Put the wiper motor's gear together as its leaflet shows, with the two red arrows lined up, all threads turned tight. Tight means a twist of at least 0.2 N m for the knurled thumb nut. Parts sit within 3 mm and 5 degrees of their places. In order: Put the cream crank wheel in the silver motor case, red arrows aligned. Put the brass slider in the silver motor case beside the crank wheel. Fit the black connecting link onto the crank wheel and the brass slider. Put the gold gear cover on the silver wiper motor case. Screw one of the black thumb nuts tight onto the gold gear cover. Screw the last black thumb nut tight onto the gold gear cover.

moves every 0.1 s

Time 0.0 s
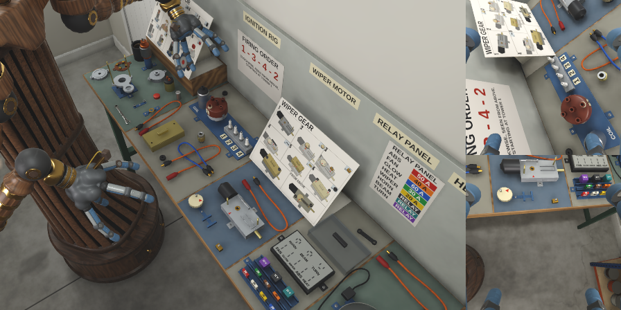C551 R417754410561578511483527405196t500390679i609500679m500609679r391500679e299766373 L469744559549569447427500432195t500610679i610500679m500390679r390500679e398738684

R499499500 L499499500
B500498502
B502493506
B504487512
B505480518
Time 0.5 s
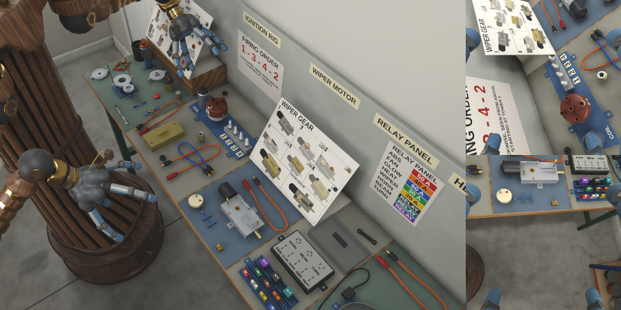C551 R420753409561578513486527405196t500390679i609500679m500609679r391500679e302765370 L468744559551569448429500430195t500610679i610500679m500390679r390500679e395738683

B506473523
B509466528
B511461534
B512456539
B513452543
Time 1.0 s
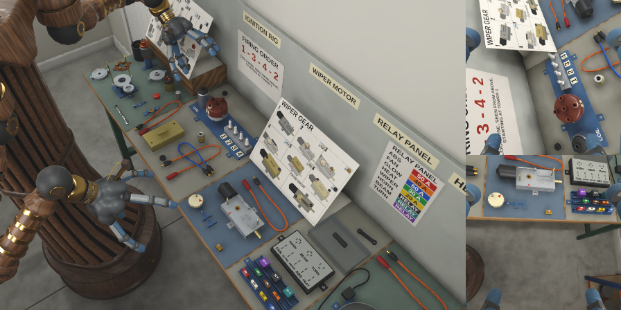C551 R435754401559578520498527404196t500390679i609500679m500609679r391500679e321765349 L463744556557569455438500421195t500610679i610500679m500390679r390500679e377738671

B515447547
B516443551
B517440554
B518438556
B519436557
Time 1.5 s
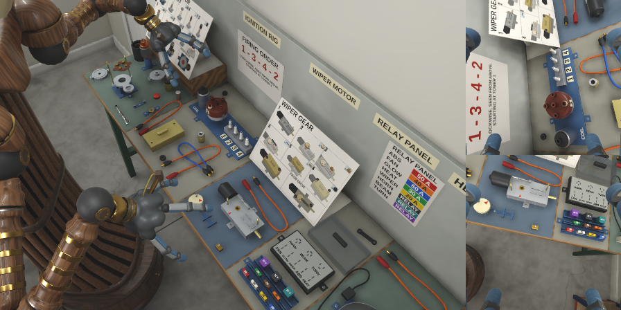C551 R460753393553578532518527405196t500390679i609500679m500609679r391500679e358765321 L455744551565569468456500410195t500610679i610500679m500390679r390500679e349738647

R499500500 L499500500 B520434559
B520433560
B520433560
B519433559
B519434558
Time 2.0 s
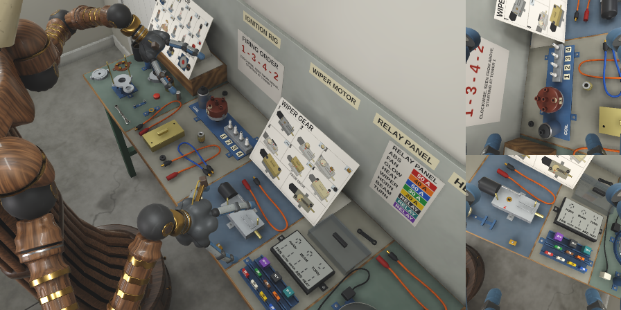C551 R489754391544578544539527412196t500390679i609500679m500609679r391500679e407765297 L449744544570569484477500403195t500610679i610500679m500390679r390500679e323738612

B518437557
B518440554
B517442551
B515445548
B514450545
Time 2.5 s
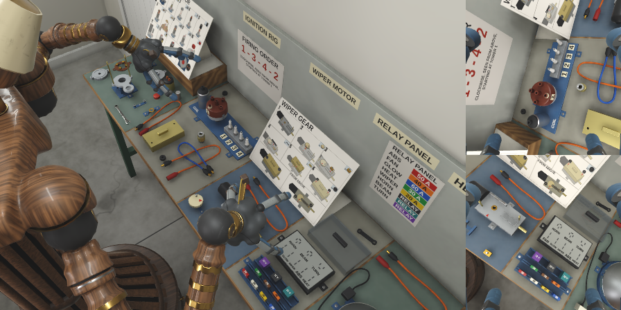C551 R515754395535578552556527421196t500390679i609500679m500609679r391500679e455765286 L445744536572569498497500400195t500610679i610500679m500390679r390500679e307738577

B513455541
B511460536
B509466531
B507472525
B505478520
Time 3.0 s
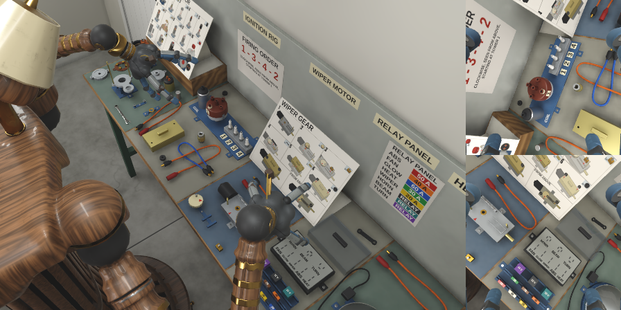C551 R529754399529578555564527428196t500390679i609500679m500609679r391500679e485765285 L444744532572569506509500400195t500610679i610500679m500390679r390500679e301738554

B504484514
B503490508
hold
hold
hold
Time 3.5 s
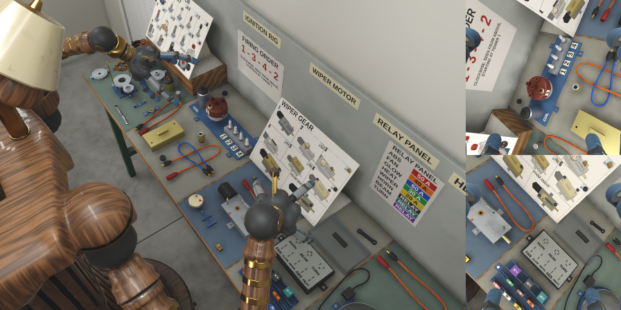C551 R533754401527578556566527430196t500390679i609500679m500609679r391500679e492765285 L443744531572569508512500401195t500610679i610500679m500390679r390500679e300738548

hold
hold
hold
R500500499497500500500 L500500498501499503500
R501501499493501499500t500503500i498500500m500498500r502500500 L500501497501499507500t500497500i497500500m500503500r503500500
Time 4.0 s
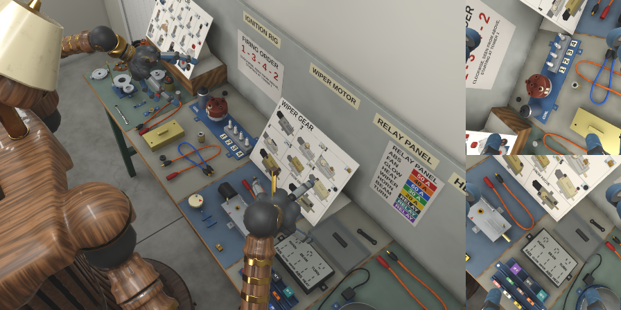C551 R533754401528580553566524429196t500391679i609500679m500609679r391500679e493764285 L443744531569571509512501401195t500610679i610500679m500390679r390500679e301737549

R506503497489502498500t500508500i492500500m500492500r508500500 L502503494500498511500t500492500i491500500m500509500r509500500
R512505495487503497500t500512500i488500500m500488500r512500500 L503506491500496515500t500488500i488500500m500512500r512500500
R521508491487504495500t500510500i489500500m500489500r511500500 L504508487499495517500t500490500i489500500m500511500r511500500
R529512486489504493500t500507500i489500500m500489500r511500500e507483497 L506511482498494516500t500493500i489500500m500511500r511500500
R535515483492503492500t500505500i489500500m500489500r511500500 L507517474497493514500t500495500i489500500m500511500r511500500
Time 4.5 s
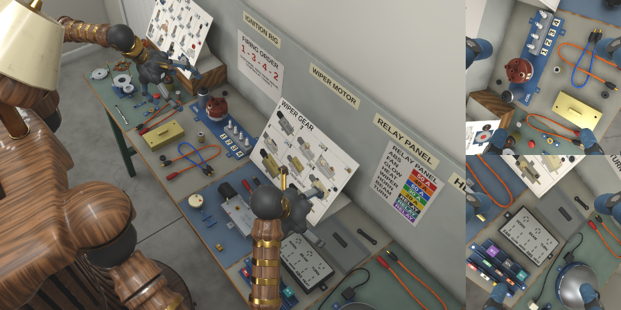C551 R545759396538587532563502422167t500406679i592500679m500592679r408500679e501752285 L445750524546588513521503402167t500595679i592500679m500408679r408500679e320715561

R539516480494503491500t500505500i489500500m500489500r511500500 L508523467495493511500t500495500i489500500m500511500r511500500
R541517480494503492500t500506500i489500500m500489500r511500500e493502494 L509528462494492508500t500493500i489500500m500511500r511500500
R542517480493503494500t500508500i489500500m500489500r511500500e497498495 L510530459493492507500t500492500i489500500m500511500r511500500
R543516480493502494500t500508500i489500500m500489500r511500500e499497497 L511531459493493507500t500492500i489500500m500511500r511500500
R542517481494502494500t500509500i489500500m500489500r511500500e499498498 L511532459494493506500t500491500i488500500m500512500r512500500
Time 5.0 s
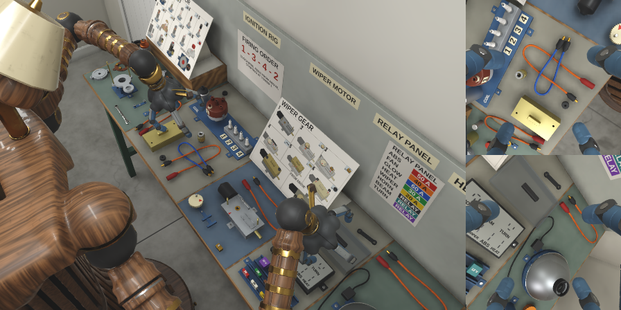C551 R569769384549585520559485420139t500417679i575500679m500575679r425500679e499752282 L450767502530595508535496407138t500583679i575500679m500425679r425500679e350712566

R542517481494503495500t500509500i489500500m500489500r511500500e501498500 L510531458495493504500t500491500i488500500m500512500r512500500
R541516480493503495500t500509500i488500500m500488500r512500500e503497502 L510530457495493503500t500491500i488500500m500512500r512500500
R539515482494502495500t500509500i488500500m500488500r512500500e504498503 L510530458495492504500t500491500i488500500m500512500r512500500
R535514484495502495500t500509500i488500500m500488500r512500500e504499503 L510531458495492505500t500490500i488500500m500512500r512500500
R527510487496501496500t500511500i487500500m500487500r513500500 L510531459495492507500t500488500i488500500m500512500r512500500
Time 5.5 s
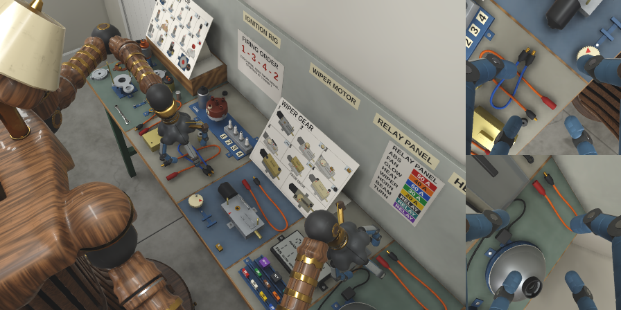C551 R591778374556583508553471420106t500432679i557500679m500557679r443500679e500750282 L456785478520598503550493414104t500567679i556500679m500444679r444500679e380722563

R517506492497501497500t500512500i487500500m500487500r513500500 L511530459496492509500t500488500i487500500m500513500r513500500
R507502497t500512500i494500500m500494500r506500500 L510528461497491511500t500488500i494500500m500506500r506500500e554522478
Rt500513500i494500500m500494500r506500500 L509526464497491511500t500487500i494500500m500506500r506500500e547523476
R498498500t500513500 L506519473498493508500t500488500e533517481
Rt500507497i487500496m500487496r513500496 L503512483499495505500t500493497i487500496m500513496r513500496
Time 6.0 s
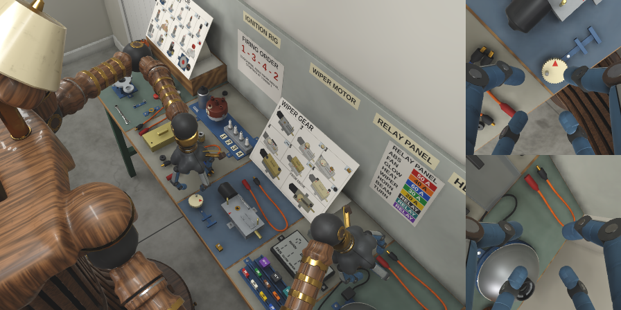C551 R595780372557582506552469421073t500453679i545500679m500545679r455500679e501750283 L461799460501600501564500423072t500547679i545500679m500455679r455500679e408733550

Rt500502499i499500499m500499499r501500499 L500505492t500498500i499500500m500501500r501500500
Rt500502500 Lt500499501
Lt500499501
Ri502500501m500502501r498500501
Li501500500m500499500r499500500
hold
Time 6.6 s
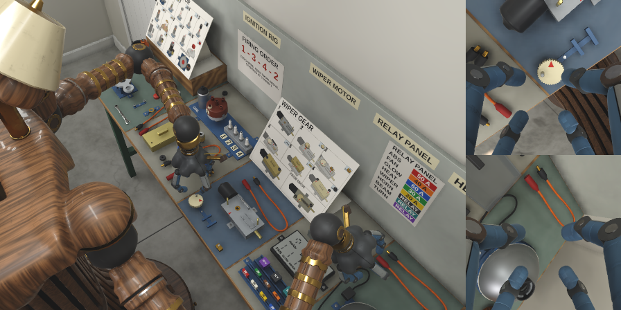C551 R594779372557582506552469421070t500455678i545500679m500545679r455500679e501750283 L461800459500600500565500424070t500545679i544500679m500456679r456500679e410734549

R498498500
R497497501 L498499501
hold
L498499500
L498499500
hold
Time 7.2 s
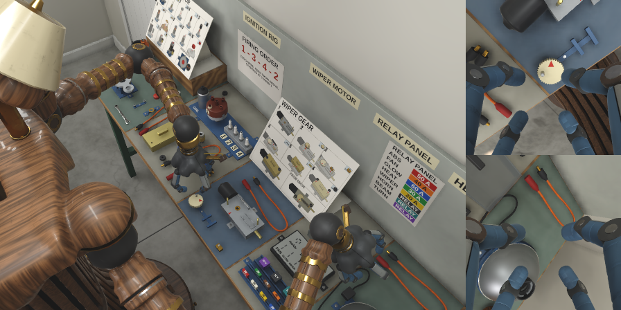C551 R594779372557582506552469421070t500456678i545500679m500545679r455500679e501750283 L461800459500600500564500424070t500545679i545500679m500455679r455500679e409734549

L499503500t500495500i494500500m500506500r506500500
R498499500 L498511500t500489500i488500500m500511500r512500500
L498519501t500488500i488500500m500512500r512500500
L498526502t500488500i487500500m500513500r513500500
L498526501499500501500t500488500i487500500m500513500r513500500
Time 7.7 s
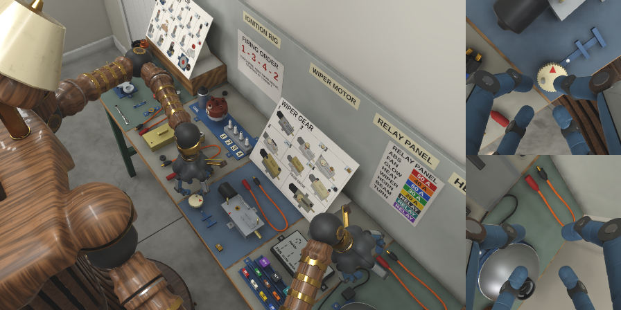C551 R594779372557582506552469421070t500456678i545500679m500545679r455500679e500750283 L461810459500600500564500423040t500530679i530500680m500470679r470500680e408738549

L498520501t500497499i495500498m500505498r505500498
L498512501t500488494i481500491m500519491r519500491
Lt500496500i497500500m500504500r503500500
Lt500492497i488500495m500512495r512500495
L499499500t500485491i478500486m500522486r522500486
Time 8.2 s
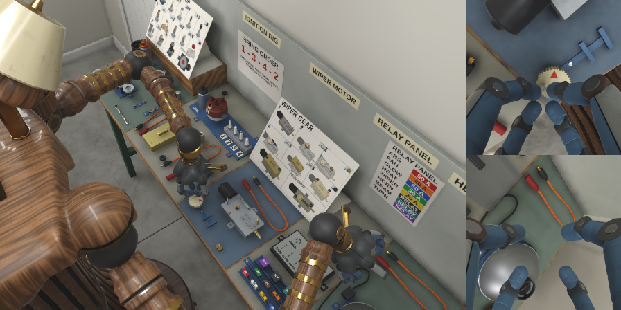C551 R594779372557582506552469421070t500456678i545500679m500545679r455500679e500750283 L461814459499600499564500424012t500517675i514500674m500486674r486500674e407741549

Lt500502501i503500501m500497501r497500501
L499504500501500499500t500499500i498499499m500503499r502499499
L499511500t500509505i511499506m500489506r489499506
L499514500t500501501i499500501m500500501r501500501e498511498
L498514501t500505504i508500505m500492505r492500505
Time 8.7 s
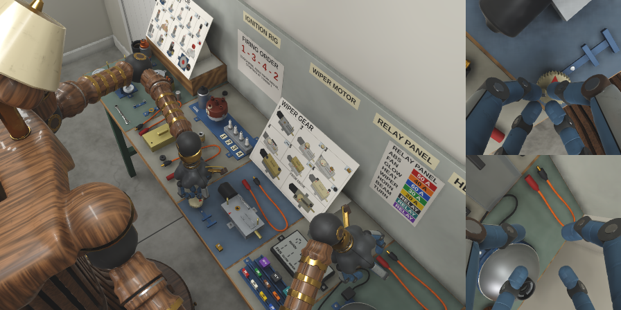C551 R594779372557582506552469421070t500456678i545500679m500545679r455500679e501750283 L461819459500600500564500424016t500520677i516500676m500484676r484500676e407743548

L499510501t500499500i499500500m500502500r501500500
L499504500t500502501i506500502m500495502r495500502
Lt500501501i504500502r496500502
Lr496500502
Lt500496501i497500501m500503501r503500501
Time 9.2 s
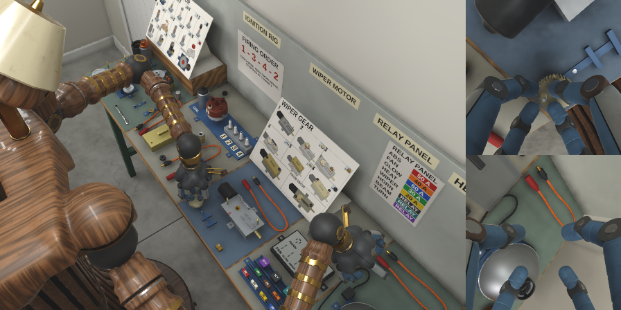C551 R594779372557582506552469421070t500456678i545500679m500545679r455500679e501750283 L461821459500600500564500424023t500522679i522500679m500479678r479500679e406745548

Lt500495500i495500500r505500500
L499500500t500494500i494500500m500505500r506500500
Lt500494500i494500500m500506500r506500500
L498500500t500494500i494500500m500505500r506500500
Lt500494500i494500500m500506500r506500500
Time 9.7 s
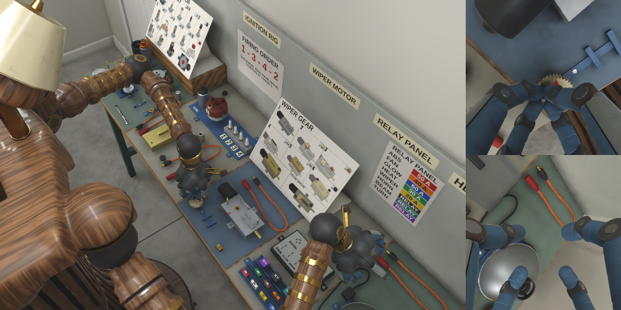C551 R594779372557582506552469421070t500456678i545500679m500545679r455500679e501750283 L461821459500600500564500424007t500512680i513500680m500486679r487500680e406745548

Lt500494499i494500499m500506499r502500499
Lt500498499i497500499m500503499r503500499
Lt500494496i492500495m500508495r509500495
Lt500491494i487500492m500513492r515500492
Lt500488493i484500490m500516490r517500490
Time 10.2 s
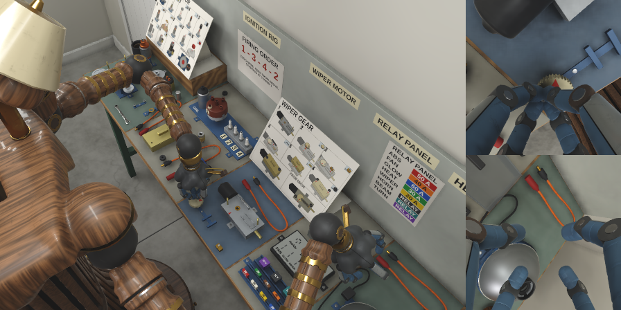C551 R594779372557582506552469421070t500456678i545500679m500545679r455500679e501750283 L461821459500600500564500424003t500510679i511500679m500488679r489500679e406745548

hold
hold
Lt500490494
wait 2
L499492500
L499484500
L500480500500504500500
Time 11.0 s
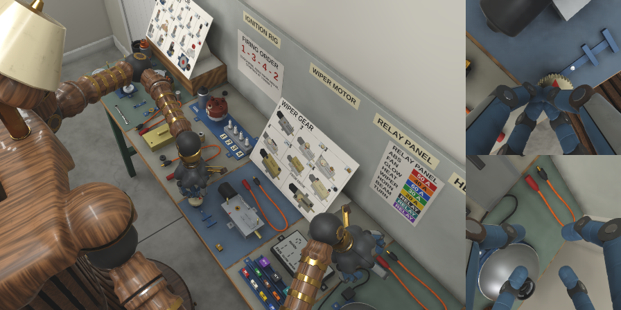C551 R594779372557582506552469421070t500456678i545500679m500545679r455500679e501750283 L461818459500600500564500424002t500510679i511500679m500488679r489500679e407743548

L502478499500510500500
L508475497500523500500
L516474494500537500500e520472496
L522476491500543500500e525474490
L525478490500545500500e526477487
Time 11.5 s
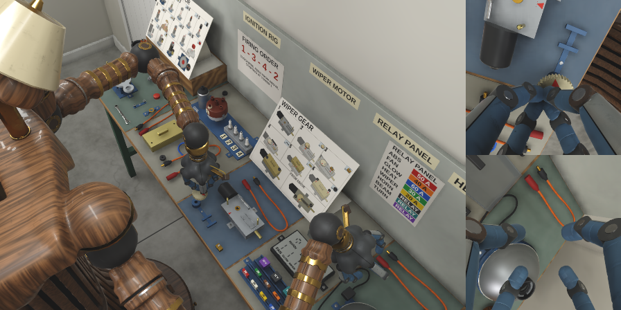C551 R594779372557582506552469421070t500456678i545500679m500545679r455500679e500750283 L469804456500600501509501400002t500510679i511500679m500488679r489500679e416730546

L527481490500545500500
L527485489500545500500
L528488489500544499500
L528491489500544499500
L528494489500543500500e522494481
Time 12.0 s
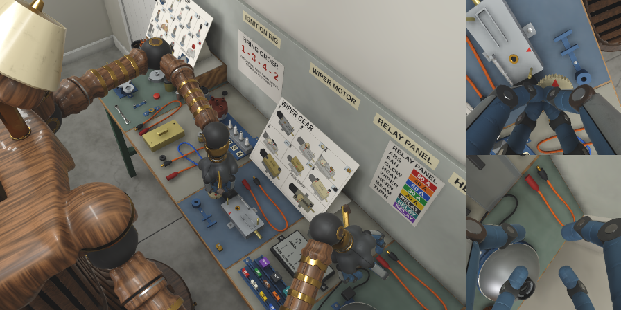C551 R594779372557582506552469421070t500456678i545500679m500545679r455500679e501750283 L486797449500600501430501428002t500510679i511500679m500488679r489500679e429720538

L527498489500542500500
L525502489500543499500
L524507490500544499500
L522512491500542500500
L517521493500535499500
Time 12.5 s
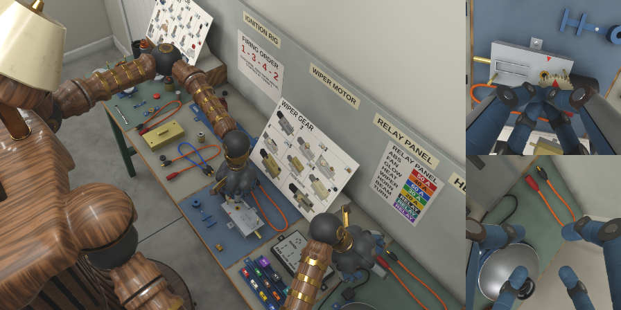C551 R594779372557582506552469421070t500456678i545500679m500545679r455500679e501750283 L500802444500600501400500501002t500510679i511500679m500488679r489500679e439718528

L511528496500526499500
L504526499500514499500
L500518500500505499500e500514498
L498509500
hold
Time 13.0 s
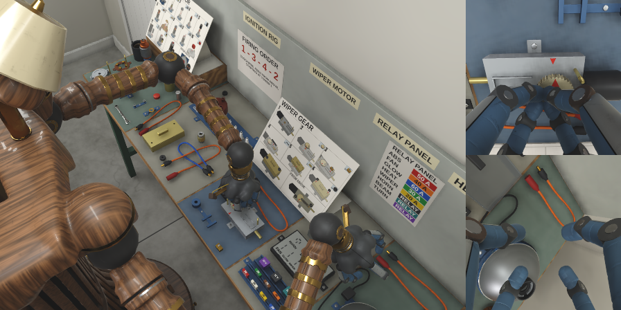C551 R594779372557582506552469421070t500456678i545500679m500545679r455500679e501750283 L502812443501600501402500519002t500510679i511500679m500488679r489500679e440725525

hold
hold
L498503500499500501500
L498507499
L498509499500499501500
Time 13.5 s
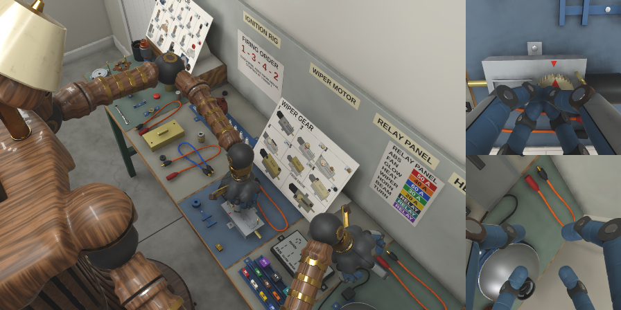C551 R594779372557582506552469421070t500456678i545500679m500545679r455500679e501750283 L502814442500600500402500519002t500510679i511500679m500488679r489500679e440726525

L498508500
L499508500500500500500
L499508500
hold
hold
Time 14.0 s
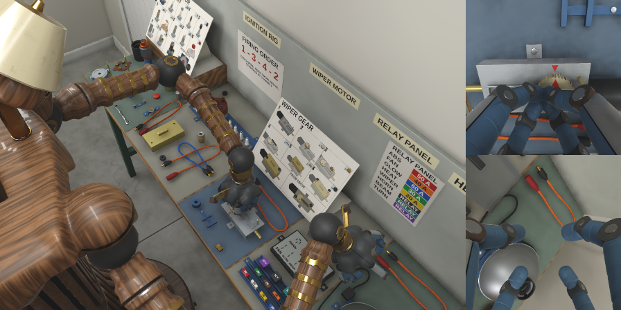C551 R594779372557582506552469421070t500456678i545500679m500545679r455500679e501750283 L502818442499600500402499519002t500510679i511500679m500488679r489500679e441728524

L499499500
hold
Lt500492496i489500494m499512493r512499493
Lt500497499i496500498m500504498r504500498
L498498500t500501500i501500500m500499500r499500500
Li501500500m500499500r499500500
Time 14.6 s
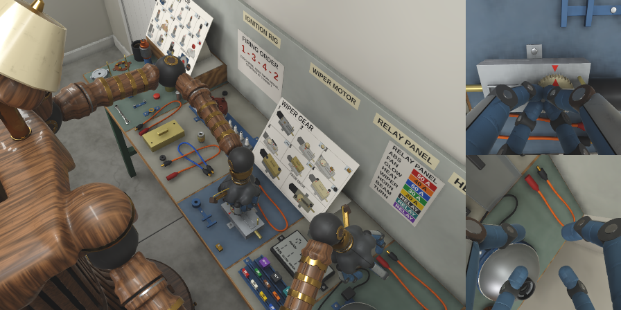C551 R594779372557582506552469421070t500456678i545500679m500545679r455500679e501750283 L502818442499600500402499519006t500512680i512500680m500486680r487500680e441728524

L499498501t500502499i501500499m500499499r499500499
Lt500502499i502500499m500498499r498500499
Lt500506499i506500499m500495499r495500499
Lt500509500i510500500m500491500r491500500
Li507500500m500494500r493500500
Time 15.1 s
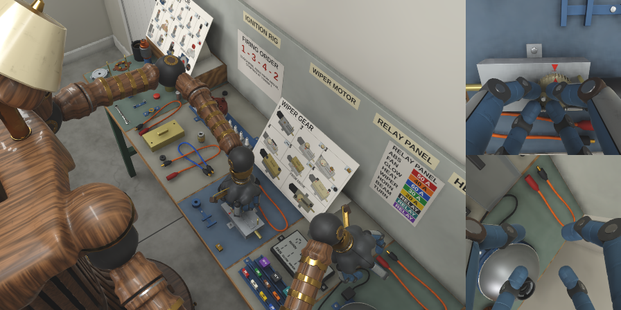C551 R594779372557582506552469421070t500456678i545500679m500545679r455500679e501750283 L502818443499600500402499519020t500520679i520500678m500480678r481500679e441728524

hold
Lt500501500
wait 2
L498490500
L497481498500498500500
L493476490500489500500t500497498i496500498m500504498r505500498
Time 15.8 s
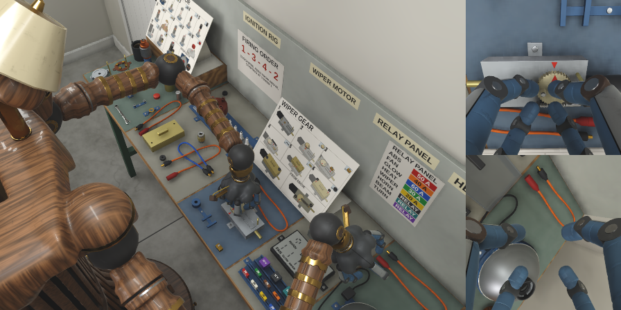C551 R594779372557582506552469421070t500456678i545500679m500545679r455500679e501750283 L502814442499600500402499517024t500522679i521500678m500479678r478500679e441725525

L487476478500480500500t500499500i499500500m500501500r501500500
L480482466500473500500t500497499i496500498m500504498r504500498
L474492457500469500500t500494497i492500496m500508496r508500496e514507480
L473501453500468500500t500501501i501500501m500498501r499500501e516513475
L474508455500468500500i504500503m500496503e516517472
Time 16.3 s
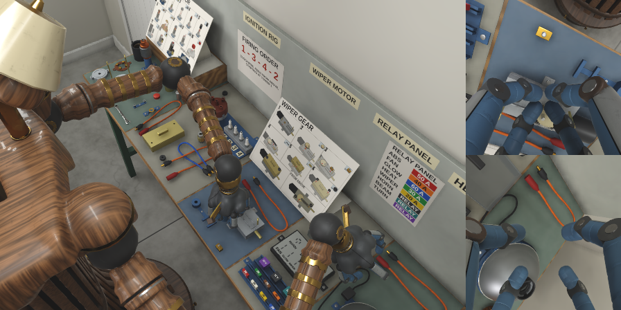C551 R594779372557582506552469421070t500456678i545500679m500545679r455500679e501750283 L491807423500600500406500467013t500517677i515500676m500484676r485500676e447726517

L476517461500469500500e513522473
L481524469500473500500
L488524483499484500500
L495519495
L498511500
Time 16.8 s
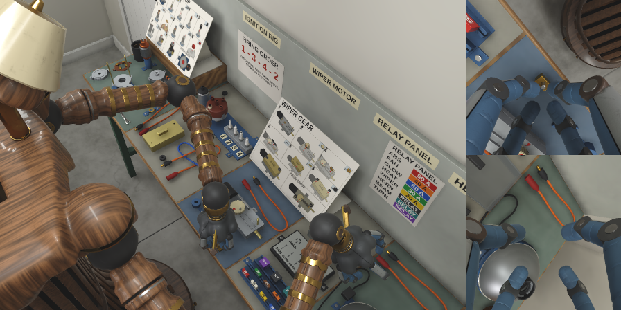C551 R594779372557582506552469421070t500456678i545500679m500545679r455500679e501750283 L483818409499600500425500434022t500521679i520500679m500480679r480500679e450736507

hold
hold
hold
L499506500
L499512500
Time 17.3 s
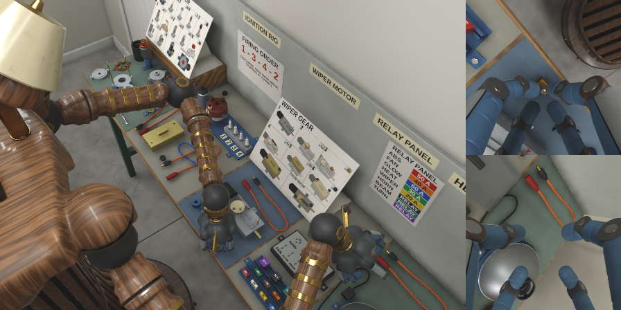C551 R594779372557582506552469421070t500456678i545500679m500545679r455500679e501750283 L483821409499600500425499434022t500521679i520500679m500480679r480500679e450737507

L499514500
L499512501500499499500
L499507501
L499501500
hold
Lt500497500i497500500m500503500r502500500
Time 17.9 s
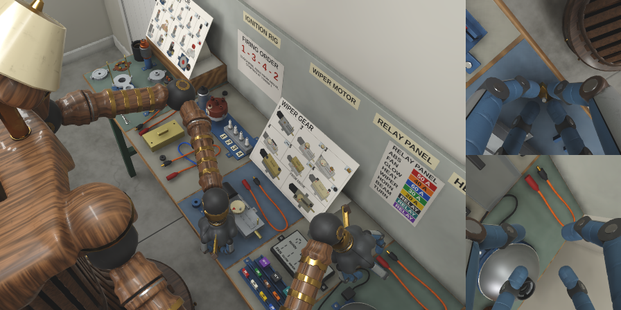C551 R594779372557582506552469421070t500456678i545500679m500545679r455500679e501750283 L483826409500600500425500433022t500521679i520500679m500480679r480500679e449739507

Lt500495500i495500500m500505500r504500500
Lt500494500i494500500m500505500r505500500
L498500501t500494500i494500500m500506500r505500500
Lt500494500i494500500m500506500r505500500
Lt500494500i494500500m500506500r505500500
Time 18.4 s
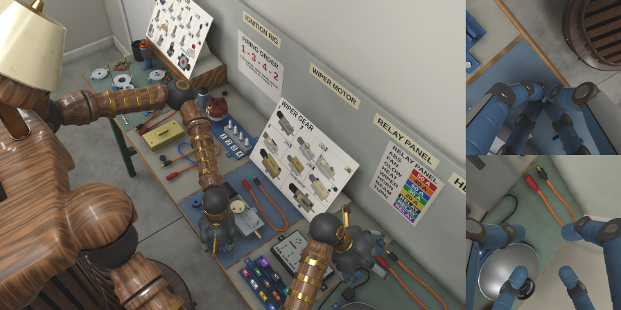C551 R594779372557582506552469421070t500456678i545500679m500545679r455500679e501750283 L483826409500600500425500433007t500513679i514500680m500487680r486500679e449739507

L499499500i499500499m500507499r506500500
Lt500490494i485500491m500514491r513500492
Lt500482486i472500480m500527480r525500481
Lt500478484i470500478m499531475r529500477
Lt500483488i477500484m499526482r524500483
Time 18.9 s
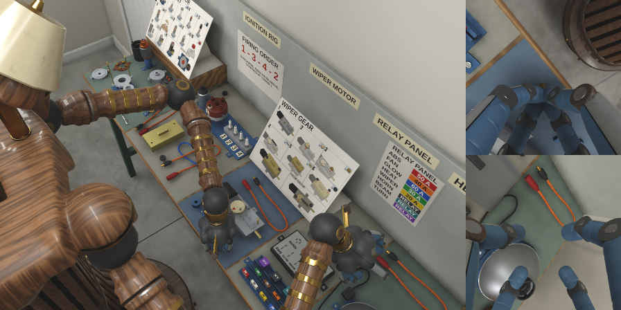C551 R594779372557582506552469421070t500456678i545500679m500545679r455500679e501750283 L483826409500600500425500433001t500510678i510500678m500489679r489500678e449739507

Lt500483489i477500485
Lm499526482
Lt500482488i476500484m499527481r525499483
Li475500483
L499498500t500481488m499528480r526499482
L499492500t500480487i474500482m499529479r527500481
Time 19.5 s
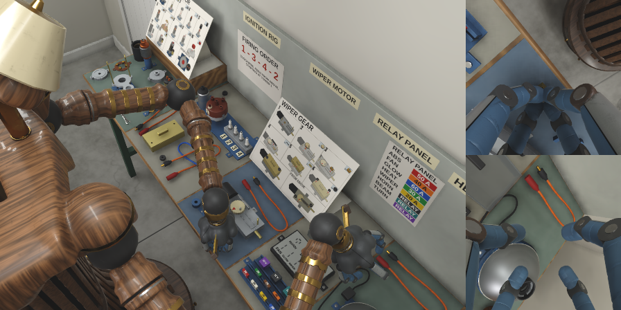C551 R594779372557582506552469421070t500456678i545500679m500545679r455500679e501750283 L483825409500600500425500433001t500510678i510500678m500489678r489500678e449739507

L500485501r528500480
L504476505t500479486i473500481m498530478
L510469509500501500500i472500481m498531477r529499479
L519467515t500478485i471500479m498533475r531499477e500484507
L526468520t500476483i469500477m498534473r533499475
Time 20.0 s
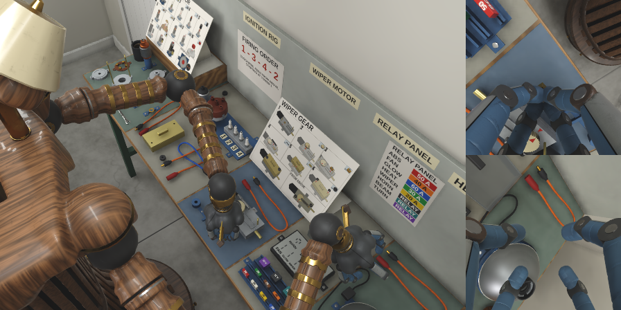C551 R594779372557582506552469421070t500456678i545500679m500545679r455500679e501750283 L490811414500600500425500434001t500510678i510500678m500489678r489500678e450731510

L530473524499501500500
L533478526
L534490527499500499500
L533502526499501499500
L523517519
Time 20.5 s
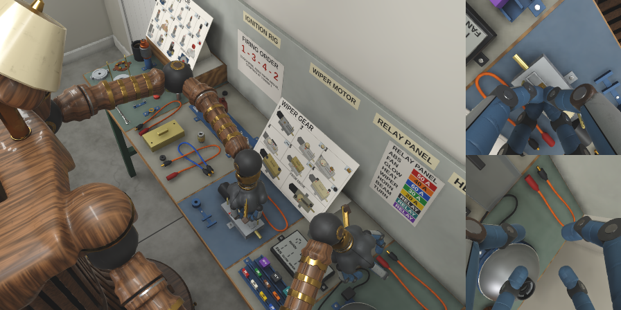C551 R594779372557582506552469421070t500456678i545500679m500545679r455500679e501750283 L509805428500600498424499436001t500510678i510500678m500489678r489500678e448726514

L512526510
L503525503
L500517500e499513497
L498508500
Li470500478m498535473
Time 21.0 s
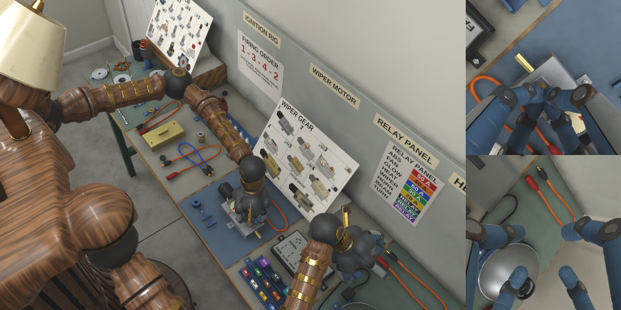C551 R594779372557582506552469421070t500456678i545500679m500545679r455500679e501750283 L511815430501600498423499436001t500510678i510500678m500489678r489500678e447732513

L498499500
hold
L498500500500500499500
L498501499502500496500
L497501498505500494500
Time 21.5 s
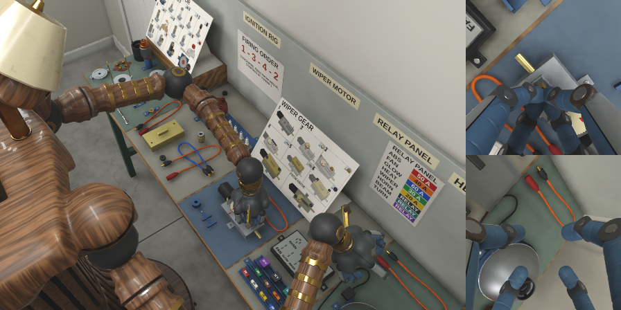C551 R594779372557582506552469421070t500456678i545500679m500545679r455500679e501750283 L511816429504600500424503436001t500510678i510500678m500489678r489500678e447732514

L496501498506499493500
L496502498507499492500
L495504498508500490500
L494504497508500488500
L494502497506500491500t499476483i471500479m497535472
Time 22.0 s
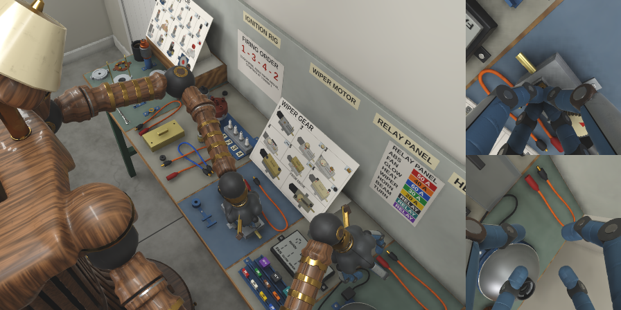C551 R594779372557582506552469421070t500456678i545500679m500545679r455500679e501750283 L510818428522597514427526437001t500510678i510500678m500489678r489500678e450728511

L495500498
L497499499
L498499499498500502500
L499499501495500508500
L501500503491500513500
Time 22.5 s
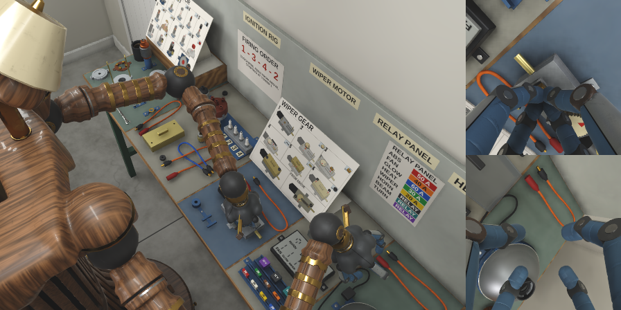C551 R594779372557582506552469421070t500456678i545500679m500545679r455500679e501750283 L510818429516598510425519436001t500510678i510500678m500489679r489500678e450728511

L503500503489500514500
L503500503490500513500
L501500502494500508500
L500500501
hold
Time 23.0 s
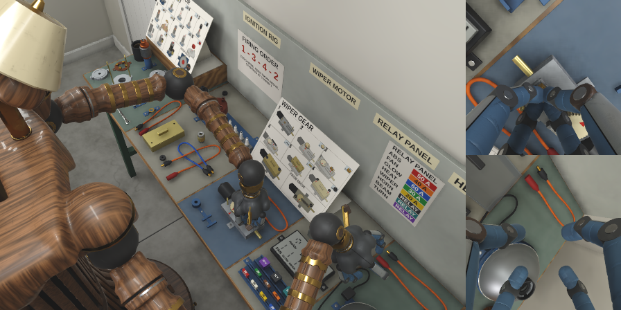C551 R594779372557582506552469421070t500456678i545500679m500545679r455500679e501750283 L511819429501600499424501435001t500510678i510500678m500489678r489500678e448732513

hold
Lt499476483i472500480m496536472r533499474
hold
Lt499482488i478500486m497528480r526499482
Lt500494496i492500496m499510494r509500495
Lt500501500i501500500m500499500r499500500
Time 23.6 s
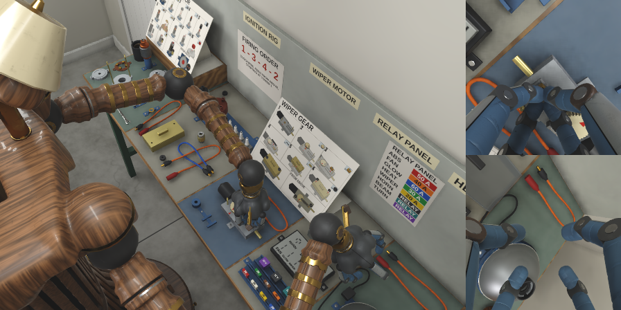C551 R594779372557582506552469421070t500456678i545500679m500545679r455500679e501750283 L511819429501600499424501435003t500511678i510500678m500488679r488500678e448732513

Lt500501500m500499500r499500500
Lt500501499i502500499m500499499r499500499
Lt500502499i502500499m500499499r498500499
Lt500505500i505500500m500495500r495500500
Lt500505501i506500501m500495500r494500501
